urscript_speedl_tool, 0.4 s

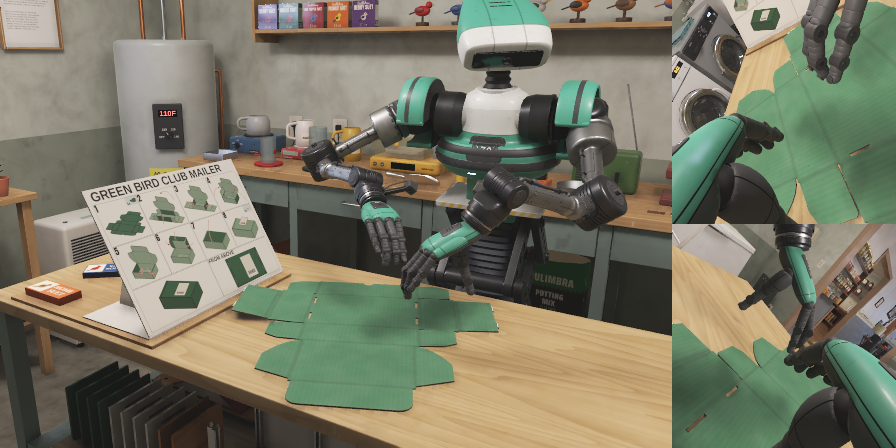R 120 417 1177, 9 91 -40, 18 -41 -90, 96, tips 15 -12 123, 21 105 124, 4 107 125, -13 107 121, -28 101 104. L 192 419 1023, 0 100 -1, 100 0 -1, 96, tips 15 12 123, 21 -106 124, 4 -106 126, -13 -107 122, -28 -104 102. Base. Camera 522, 0 28 96, 100 0 0

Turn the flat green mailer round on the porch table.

speedl(in_tool([0.000, 0.000, 0.000, 0.00, 0.00, 0.00]), a=5) # right
rq_move(0) # right
set_thumb([0.000, 0.000, 0.000]) # right
set_index([0.000, 0.000, 0.000]) # right
set_middle([0.000, 0.000, 0.000]) # right
set_ring([0.000, 0.000, 0.000]) # right
set_little([0.000, 0.000, 0.000]) # right
speedl(in_tool([0.000, 0.000, 0.000, 0.00, 0.00, 0.00]), a=5) # left
rq_move(0) # left
set_thumb([0.000, 0.000, 0.000]) # left
set_index([0.000, 0.000, 0.000]) # left
set_middle([0.000, 0.000, 0.000]) # left
set_ring([0.000, 0.000, 0.000]) # left
set_little([0.000, 0.000, 0.000]) # left
set_base([0.047, -0.016, 0.013])
